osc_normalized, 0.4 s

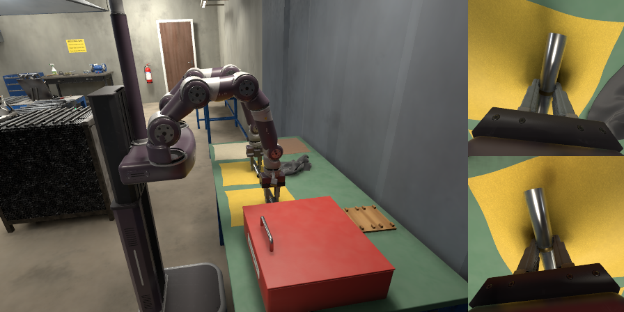R 448 -147 18, 0 0 -100, -100 2 0, 30. L 450 168 19, 0 1 -100, 100 -1 0, 29. Base. Camera 182 -1056 631, 12 91 -40, 99 -14 -4

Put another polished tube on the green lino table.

[-0.001, 0.001, -0.009, 0.000, 0.000, 0.000, 0.15, 0.002, 0.000, -0.004, -0.002, 0.007, 0.000, 0.15, 0.000, 0.000, 0.000]
